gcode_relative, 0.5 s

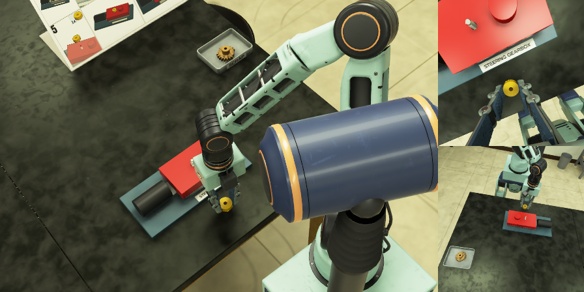R 325 95 47, 0 0 -100, -15 -99 0, 30. Base. Camera -291 432 1295, 49 -27 -83, -59 -80 -9

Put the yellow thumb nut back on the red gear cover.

G91 G1 X8.0 Y0.6 Z53.0 A0.0 B0.0 C19.4 S0.0
